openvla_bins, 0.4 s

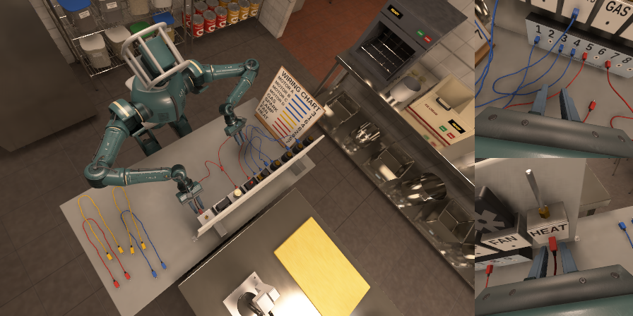R -179 235 1069, 33 82 46, -76 52 -38, 24. L 23 -93 1309, 39 77 50, -68 61 -41, 24. Base. Camera 1267, 19 -39 -90

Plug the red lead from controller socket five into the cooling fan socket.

96 80 139 128 128 128 56 179 116 146 125 136 146 55 128 128 128
